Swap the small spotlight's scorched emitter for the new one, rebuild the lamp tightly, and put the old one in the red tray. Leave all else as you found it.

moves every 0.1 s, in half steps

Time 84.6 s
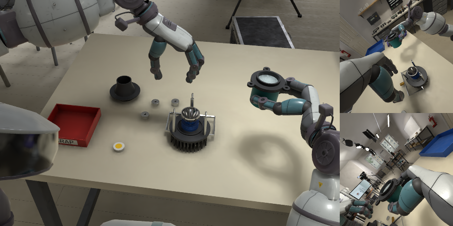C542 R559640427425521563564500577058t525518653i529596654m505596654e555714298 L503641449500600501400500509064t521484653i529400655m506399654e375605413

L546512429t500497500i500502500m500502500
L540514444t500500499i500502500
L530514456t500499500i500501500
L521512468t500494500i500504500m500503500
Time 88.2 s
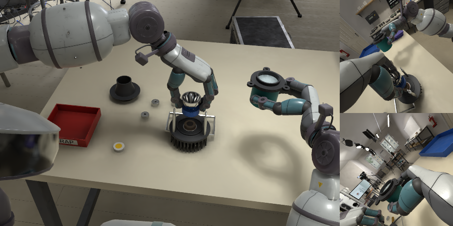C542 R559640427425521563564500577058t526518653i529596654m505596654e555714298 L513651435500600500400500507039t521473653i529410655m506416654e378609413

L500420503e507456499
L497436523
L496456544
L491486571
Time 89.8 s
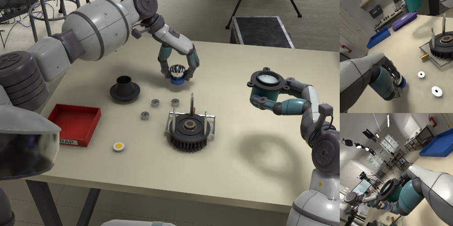C542 R559640427425521563564500577058t526518653i529596654m505596654e555714298 L506672494500600499400500507039t521473653i529410655m506416654e414619411

L499550516t501492499i500508499
L500534506t500497500i500503500
L501520501t500501500i500499500
L500508500m500499500
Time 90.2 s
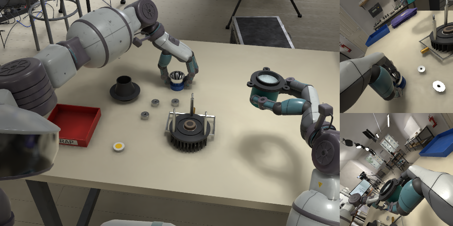C542 R559640427425521563564500577058t526518653i529596654m505596654e555714298 L506679496500600500400500507041t521474653i530409655m506416654e418622409

L500504500t500501500i500499500m500498500
Li500499500m500498500
L501500499t500503500i500497500m500496500
L500490500t500507500i500494500m500491501
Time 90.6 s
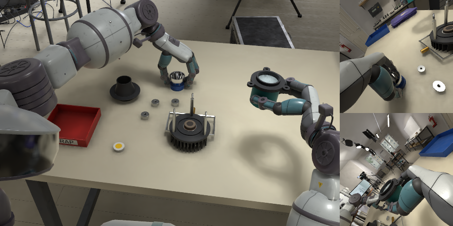C542 R559640427425521563564500577058t526518653i529596654m505596654e555714298 L506679495500600500400500507046t521476653i530407655m506412654e418622409

Rt500542490 L500478500i500494500m500490501
L500464500i500497500
L500458500t501501500
L500452500m500498500
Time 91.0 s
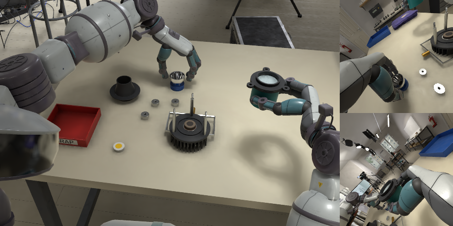C542 R559640427425521563564500577058t524518653i529595654m505596654e555714298 L506672496500600500400500507058t521481653i530402655m506404654e418619410

L500454500
L500470500
Rt503543489i500475495 L500488500
hold
hold
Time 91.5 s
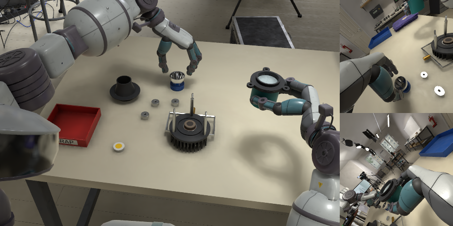C542 R559640427425521563564500577058t524518653i530595654m505596654e555714298 L506667496500600500400500507058t521481653i530402655m506403654e418616410

hold
Lt500501500i500499500m500501500
Lt500508501i498491501m500512496
Lt500519501i495479501m501532476
Lt500527499i493473498m502539453
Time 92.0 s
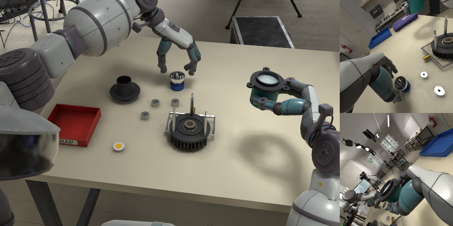C542 R559640427425521563564500577058t524518653i530595654m505596654e555714298 L506667496500600500400500507065t521490654i527391656m506419646e418616410

Lt500524497i494479496m502526449
Lm501510467
Lm501503489
Lm500500495
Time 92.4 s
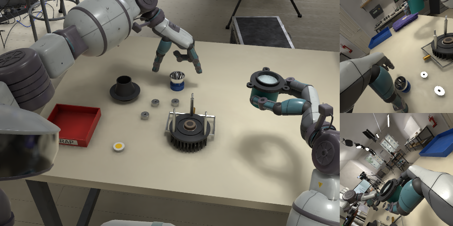C542 R559640427425521563564500577058t524518653i530595654m505596654e555714298 L506667496500600500400500507085t521514652i522371653m508446596e418616410

hold
hold
hold
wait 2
Rt504543489 L501490484t500492502i500509502e467494507
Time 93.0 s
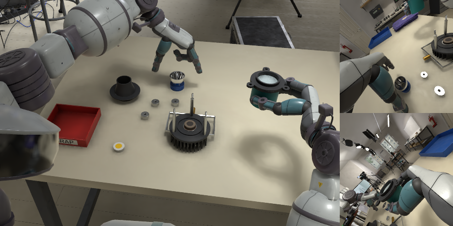C542 R559640427425521563564500577058t524518653i530595654m505596654e555714298 L506667496500600500400500507086t521514652i521370653m508445593e418616410

L504480467t500489502i500512502e438492511
L503468449t500487501i500514501
L506462435t500488500i500511500
L509452421t500490500i500510500
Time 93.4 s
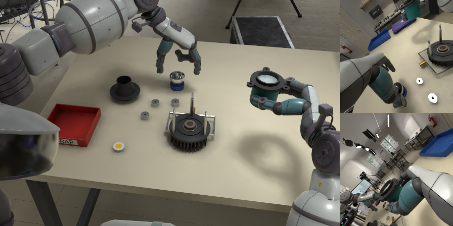C542 R559640427425521563564500577058t525518653i530596654m505596654e555714298 L507661487499600501400499507063t521499653i522387654m508445593e404615413

L512448410t500490500i500510499e425480507
L512444398t500491498i500510493e428474504
L512444393t501490492i502510487e436474501
L512450390t502489485i503509484e446474500
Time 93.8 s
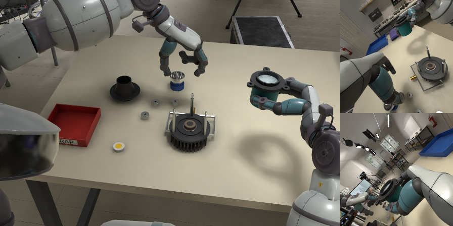C542 R559640427425521563564500577058t525518653i530596654m505596654e555714298 L509651467499600501400499507042t522486651i522402647m508445593e389610414

L515452390t502490482i502509488e456468498
L515464390t501493488i501504494e463474497
L513476397t500493494i500503498e469482497
L510500414t500496499i500502500e479494498
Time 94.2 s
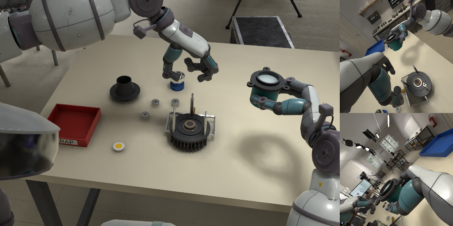C542 R559640427425521563564500577058t525518653i530596654m505596654e555714298 L512643445500600501400500507027t524475633i525410635m508445593e381604413

L509522432t500498500e489506500
L507532459e492514500
L503534480i500501500e494518500
L500522494t500499500
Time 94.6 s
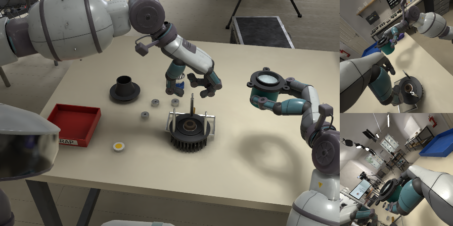C542 R559640427425521563564500577058t525518653i530596654m505596654e555714298 L513649435500600501400500507024t524472633i525412635m508445593e379606413

L500508500
hold
hold
hold
L500514500
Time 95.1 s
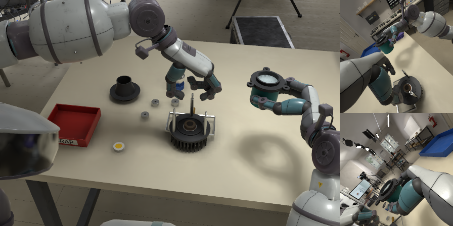C542 R559640427425521563564500577058t525518653i530596654m505596654e555714298 L513650435500600500400500507023t524472633i525412635m508445593e379607413

L500532500
L499550499500502500500
L499558499e497530500
L499566499e497532500
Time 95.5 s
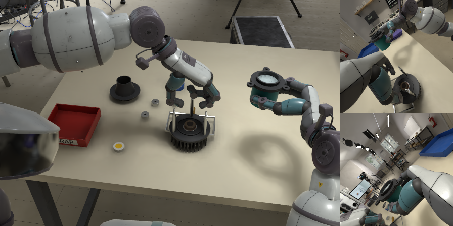C542 R559640427425521563564500577058t525518653i530596654m505596654e555714298 L513658435500600500400500508023t524472633i525412635m508445593e379612413

L500566500500502500500e496534499
L500562497e499534499
L501550499t500499500i500502500e499526499
L499538499t501495500i501505500e499520499
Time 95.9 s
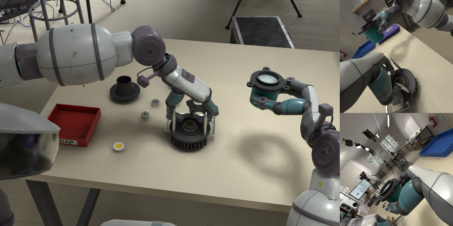C542 R559640427425521563564500577058t525518653i530596654m505596654e555714298 L513671435500600500400500509022t524471633i525412635m508445593e379618413

L500526500t500492500i501508500e499514499
L500512500t500490500i501510500e503506500
Lt500492500i501505500e500504500
L500506500t500503499i500501499
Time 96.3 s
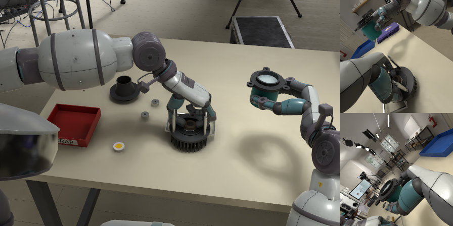C542 R559640427425521563564500577058t525518653i530596654m505596654e555714298 L513673435500600500400500509013t524465635i526419636m508445593e378620413

Lt501501498i501503498m500500497
Lt501499497i501505497m500501496
Lm500500496
Lt500495499i500506499m500500496
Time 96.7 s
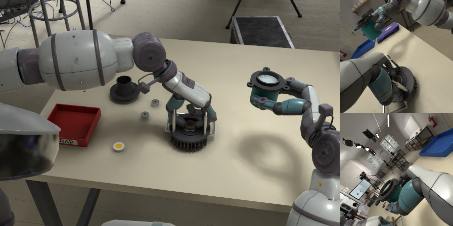C542 R559640427425521563564500577058t525518653i530596654m505596654e555714298 L514674435500600500400500509013t525466632i526420634m508446589e379620413

Lm500500496
Lm500500496
Lm501500496
hold
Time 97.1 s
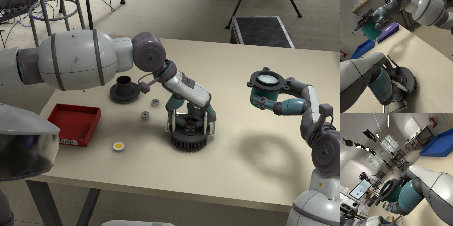C542 R559640427425521563564500577058t525518653i530596654m505596654e555714298 L513674435500600500400500509013t524466633i526420635m509445584e379620413

L499502501m500500496
L499496501
L500486500
L500474500m500499498
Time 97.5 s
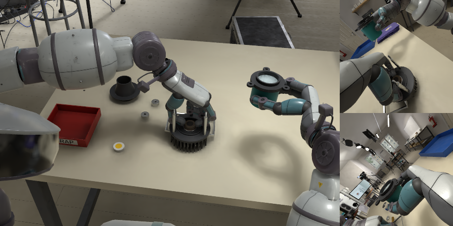C542 R559640427425521563564500577058t525518653i530596654m505596654e555714298 L513673435500600500400500509012t524466633i526420635m509445580e379620413

L500460500t501497498i501504498
L500444500t500499499i500502499e501468501
L500428500t500500499m500500502e501456501
L500414500m500501503e504452501
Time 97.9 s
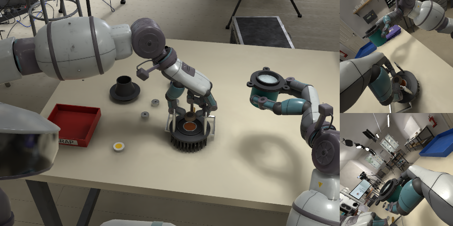C542 R559640427425521563564500577058t525518653i530596654m505596654e555714298 L513662435500600500400500509013t525466633i526420635m509444579e379614413

L494414500t500498499i501503500m500501503e500456500
L489422500m500500502e493462499
L469444506e477472497
L445466512e455486494
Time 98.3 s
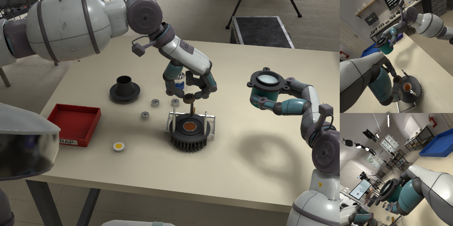C542 R559640427425521563564500577058t525518653i530596654m505596654e555714298 L511647435500600501400500509013t525466633i527421636m509445582e377606413

L418488519m500500501e428502490
L401508522e417516487
L392530522e410526483
L394542524t500497499i500504498m500500499e411530478
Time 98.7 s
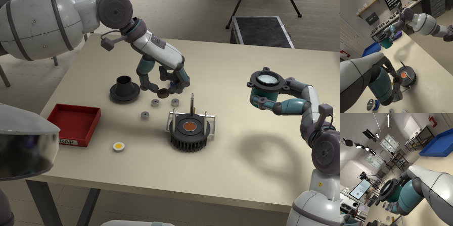C542 R559640427425521563564500577058t525518653i530596654m505596654e555714298 L492647440500600501400500509012t525466633i527421636m509445583e361608410

L398558522t500498499e412538474
L407570519e424542474
L418582517e435546474
L431590515i501503499m500500501e449548477
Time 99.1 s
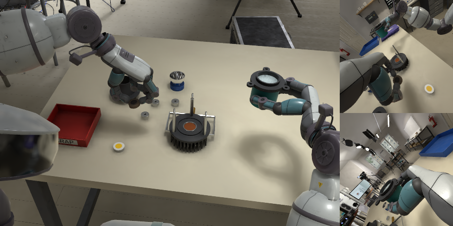C542 R559640427425521563564500577058t525518653i530596654m505596654e555714298 L473661444500600501400500509012t525466634i526421635m509445582e345617405

L449592511e460544480
L466586506e473542484
L482570504e487534490
L492558500e493528493
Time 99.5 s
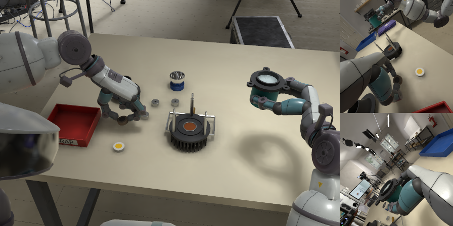C542 R559640427425521563564500577058t525518653i530596654m505596654e555714298 L465678446500600500400500509012t525466634i527421635m509445583e339625402

L497542500500500500500t500499499i500502499e500520497
L500528500t499500500i500501500e501514499
L500514500t500501500i500499500e499506499
L500508500
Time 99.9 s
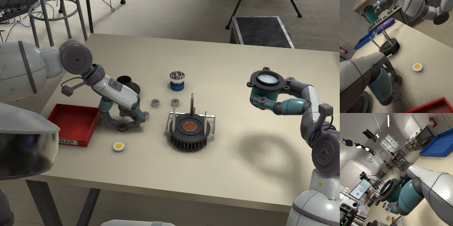C542 R559640427425521563564500577058t525518653i530596654m505596654e555714298 L465684446500600500400500509013t524466633i526420636m509445583e339628401

Lt500502501i500499500
Lt500502500i500499499
Lt500506501i499495499
Lt500510500i498489499m500501505
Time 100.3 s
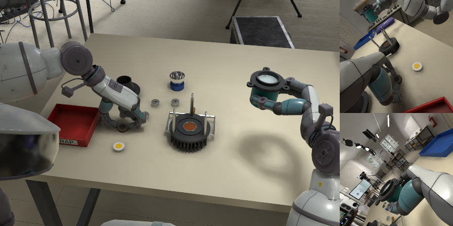C542 R559640427425521563564500577058t525518653i530596654m505596654e555714298 L465685446500600500400500509018t525469634i526417635m509445583e339629401

Lt500508500m500500507
Lt500502499i500495500m500500507
L500496500m500500505
L500484500
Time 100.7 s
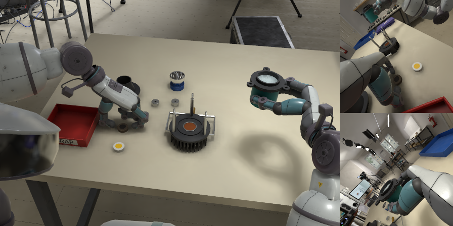C542 R559640427425521563564500577058t525518653i530596654m505596654e555714298 L465685446500600500400500509028t524476633i525408635m509446591e339628401

L500468497t500499500i500502500m500500502
L499460484t500498500i500501500
L499460470t500497500i500502500m500500499
L496470450t500498500m499500500e477480491
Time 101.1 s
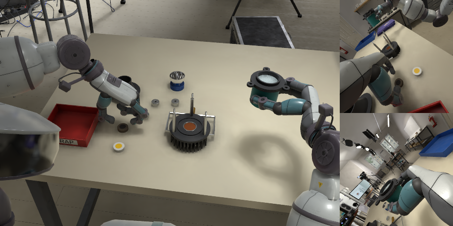C542 R559640427425521563564500577058t525518653i530596654m505596654e555714298 L465678443500600500400500509025t524474633i525410635m509446593e337626401

L496482436m499500500e475484489
L496492434t500497500i500503500m500500499e473490487
L496496439t500501500i499500500m501500500e477494489
L497500452t500498500i500502500m501500499
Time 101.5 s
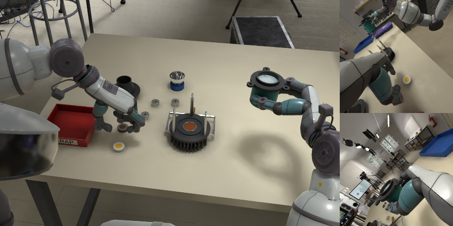C542 R559640427425521563564500577058t525518653i530596654m505596654e555714298 L464675430500600501400500509022t525471633i525412635m508446592e332623399

L497500466t499500500i500500501m500500501
L500500483
L501500493t500501500
hold
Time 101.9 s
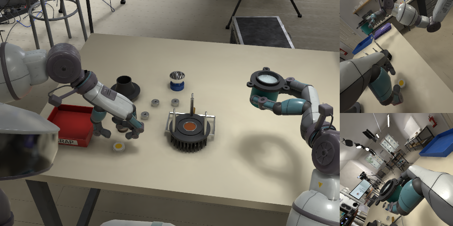C542 R559640427425521563564500577058t525518653i530596654m505596654e555714298 L464675426500600500400500509022t524471633i525412636m508446593e330623398

hold
L500502500
L499514499
L499528496
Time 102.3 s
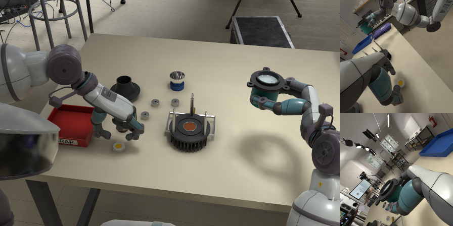C542 R559640427425521563564500577058t525518653i530596654m505596654e555714298 L464677425500600500400500509023t524472633i525412636m508446593e330624398

L500540494
Rm502485495 L501542496t500498500i500502500
L500536497t500495500i501506500e501512499
L500526500t500492500i501509500
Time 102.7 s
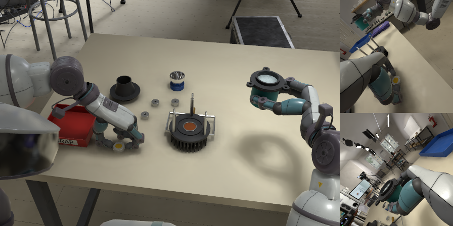C542 R559640427425521563564500577058t525518653i530596654m506596654e555714298 L464685425500600500400500509017t524469633i526416636m508446593e331628397

Lt500490500i501510500
Lt500498500i500501500
L497506500t500502499i500502499m500500499
Lt501500498i501504498m500501496
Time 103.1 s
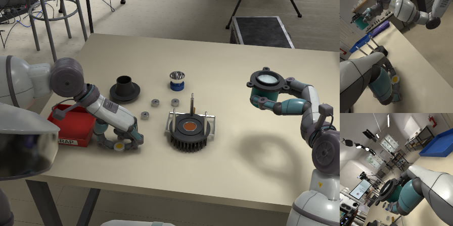C542 R559640427425521563564500577058t525518653i530596654m506596654e555714298 L464685425500600500400500509015t524468633i526418635m508446592e331628397

Lt501498498i501505498
Lm500500496
Lt500495499i501506499m500500496
Lt500496499m500500496
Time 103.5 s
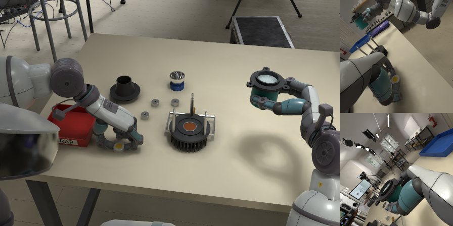C542 R559640427425521563564500577058t525518653i530596654m506596654e555714298 L464686425500600500400500509013t525466633i526419635m508446587e330628397

Lm500500496
Lm501500496
hold
L500500500m500500496
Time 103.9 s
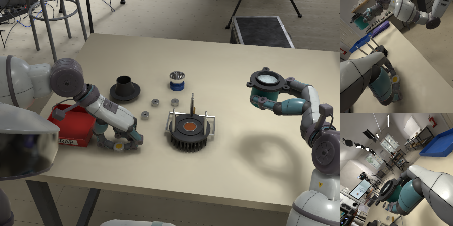C542 R559640427425521563564500577058t525518653i530596654m506596654e555714298 L464685425500600500400500509013t525466633i526419635m509446582e330628397

L500492500
L500480500
L500464500m500498499
L506450500
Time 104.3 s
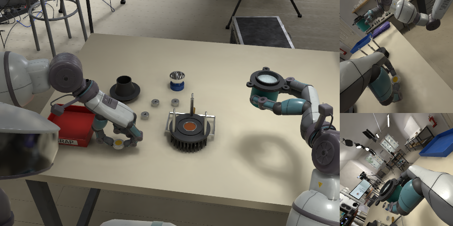C542 R559640427425521563564500577058t525518653i530596654m506596654e555714298 L464681425500600500400500509014t525466633i526419636m509445579e330626397

L511438503e510466510
L521428504e521460516
L534418509e532456521
L551414509e549458527
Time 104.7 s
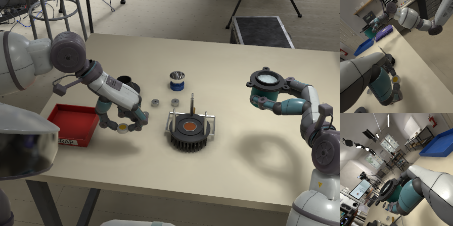C542 R559640427425521563564500577058t525518653i530596654m506596654e555714298 L469666426500600500400500509014t525466633i526419636m509444579e334619400

L566416513e562456531
L578424516e572458533
L586432519e588462534
L592442519e593466532
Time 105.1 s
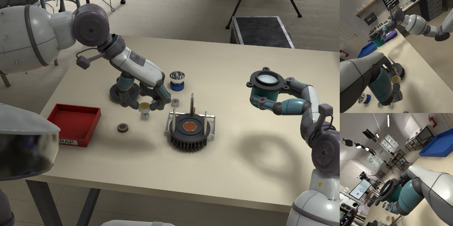C542 R559640427425521563564500577058t525518653i530596654m506596654e555714298 L485651429500600500400500509014t525466633i526419636m509444579e349611407

L599454520e595470527
Rt504543489 L599468520e600478524
L595480519e592486519
L582496517e578494513
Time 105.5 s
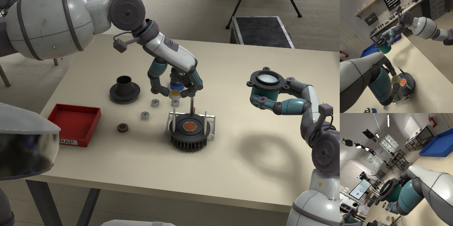C542 R559640427425521563564500577058t527518653i530596654m506596653e555714298 L505644433499600499400499509014t525466633i526419636m509444579e369606412

L568512514e565502509
L548522512
L527528507
L508526503
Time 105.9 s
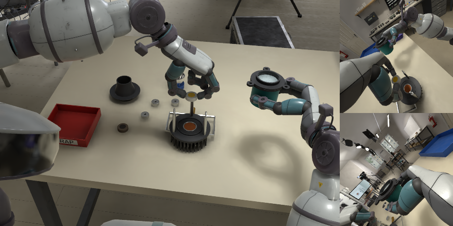C542 R559640427425521563564500577058t527518653i530596654m506596653e555714298 L513649435499600500400499509014t525466633i526419636m509444579e379607413

hold
hold
L500498500
hold
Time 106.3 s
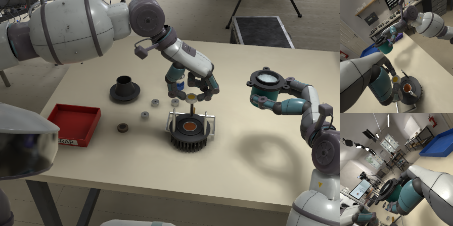C542 R559640427425521563564500577058t527518653i530596654m506596653e555714298 L513650435500600500400500509014t525466633i526419636m509444579e379608413

L500504500
L500518500
L500538500
L500556500e497526500
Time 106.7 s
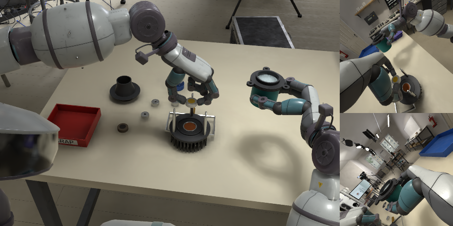C542 R559640427425521563564500577058t527518653i530596654m506596653e555714298 L513655435500600500400500509014t525466633i526419636m509444579e379610413

L500566500e497530500
L500566500e500532500
L500562500e499534499
Rt501542489i499474494m500485496 L500546500e499524499
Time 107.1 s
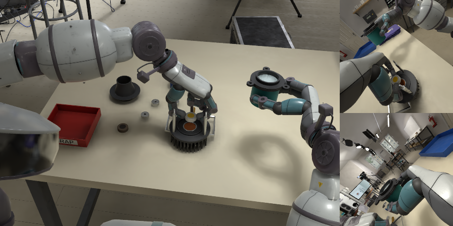C542 R559640427425521563564500577058t527518653i530596654m506596653e555714298 L514668435500600500400500509014t525466633i526419636m509444579e379617413

L499534499
L499518499
hold
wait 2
L500502500
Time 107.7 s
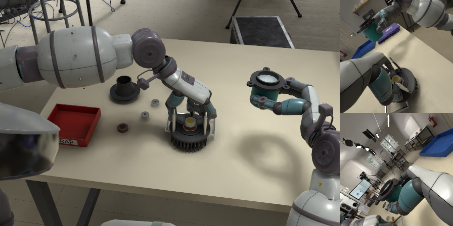C542 R559640427425521563564500577057t526518653i529596654m505596653e555714298 L513671435500600500400500509014t525466633i526419636m509444579e379619413

L500506500
L500510500
L500512500
L500510500
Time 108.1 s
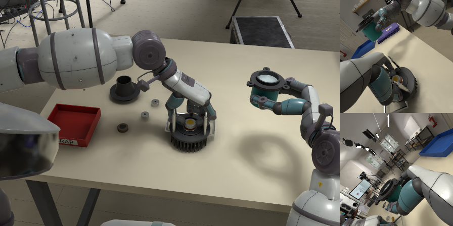C542 R559640427425521563564500577057t526518653i529596654m505596653e555714298 L513673435500600500400500509014t525466633i526419636m509444579e379620413

L500508500
L500504500
hold
hold
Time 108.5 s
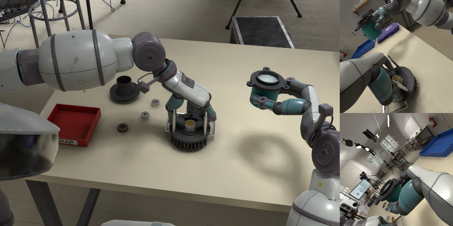C542 R559640427425521563564500577057t526518653i529596654m505596653e555714298 L514674435500600500400500509014t525466633i526420635m509444579e379621413

Rt500542489 Lt500498499i500503499
Lt500500499i500501500
Lt500501500i500499500
Lt500501500
